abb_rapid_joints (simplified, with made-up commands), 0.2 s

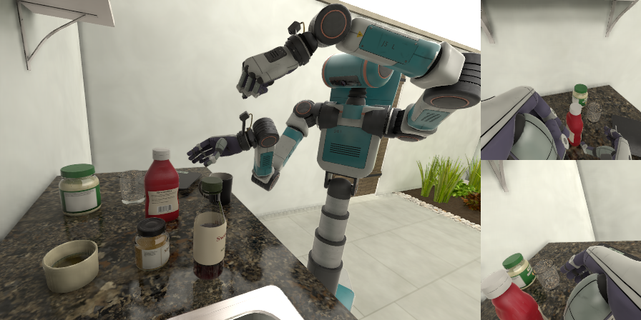R joints 35 12 -14 112 -41 -105 112, 587 -315 169, 82 -22 -53, -26 -97 0, 87, tips 15 -4 122, 21 98 121, 4 99 123, -13 99 120, -28 98 101. L joints 113 13 -87 67 113 -54 42, 586 -157 362, -27 -54 -80, -90 44 0, 0, tips 22 -45 80, 18 -50 119, 6 -37 88, -9 -31 78, -20 -32 71. Torso joints 421. Camera 1064 165 355, -80 -54 -26, -58 81 7
T_ROB_R: MoveAbsJ [35.0,12.1,-14.1,112.5,-41.4,-104.9,112.2], v10, fine, tool0;
T_ROB_R: g_MoveTo 87.0;
T_ROB_R: Set_thumb [15.0,-3.7,121.9];
T_ROB_R: Set_index [21.1,98.0,120.5];
T_ROB_R: Set_middle [3.9,98.7,123.3];
T_ROB_R: Set_ring [-12.8,99.2,119.6];
T_ROB_R: Set_little [-28.0,97.6,100.6];
T_ROB_L: MoveAbsJ [112.7,12.9,-87.4,67.3,113.2,-54.1,41.7], v10, fine, tool0;
T_ROB_L: g_MoveTo 0.0;
T_ROB_L: Set_thumb [21.6,-44.8,80.0];
T_ROB_L: Set_index [18.1,-50.1,119.4];
T_ROB_L: Set_middle [6.0,-37.1,87.8];
T_ROB_L: Set_ring [-8.6,-31.1,77.9];
T_ROB_L: Set_little [-19.6,-32.4,71.0];
Set_torso [420.7];

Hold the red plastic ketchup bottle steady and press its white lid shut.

T_ROB_R: MoveAbsJ [35.6,11.9,-14.2,114.6,-42.1,-107.0,110.1], v80, fine, tool0;
T_ROB_R: g_MoveTo 87.9;
T_ROB_R: Set_thumb [15.3,-3.7,122.1];
T_ROB_R: Set_index [20.6,98.7,120.6];
T_ROB_R: Set_middle [3.9,98.7,123.4];
T_ROB_R: Set_ring [-12.7,99.2,119.7];
T_ROB_R: Set_little [-28.0,97.9,100.9];
T_ROB_L: MoveAbsJ [112.7,13.0,-87.4,67.6,113.1,-54.0,41.8], v10, fine, tool0;
T_ROB_L: g_MoveTo 0.4;
T_ROB_L: Set_thumb [21.3,-45.1,80.0];
T_ROB_L: Set_index [18.1,-50.1,119.7];
T_ROB_L: Set_middle [5.8,-36.7,87.0];
T_ROB_L: Set_ring [-8.9,-31.8,78.1];
T_ROB_L: Set_little [-19.5,-32.5,71.0];
